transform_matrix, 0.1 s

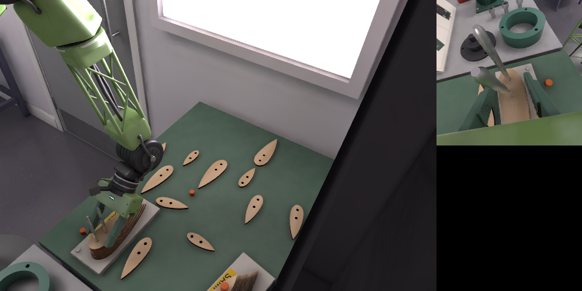R 600 -177 66, -46 -56 -69, -77 63 0, 56. Camera 816 -636 827, 11 71 -70, 99 -11 4
matrix: -0.437 -0.773 -0.460 0.600 -0.533 0.634 -0.561 -0.177 0.725 0.000 -0.689 0.066; gripper: 0.056

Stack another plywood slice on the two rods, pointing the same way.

matrix: -0.437 -0.773 -0.460 0.602 -0.532 0.634 -0.561 -0.175 0.726 -0.001 -0.688 0.067
